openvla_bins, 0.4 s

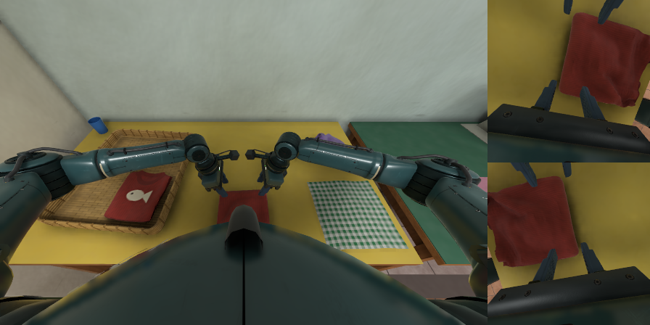R 64 86 598, -27 62 73, -2 -77 64, 46. L -70 90 595, 28 61 74, 3 76 -64, 46. Base. Head 0 50. Camera 589, 0 -64 -77

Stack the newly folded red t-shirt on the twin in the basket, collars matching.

127 149 155 129 127 128 107 130 149 156 128 128 128 107 128 128 128 128 128
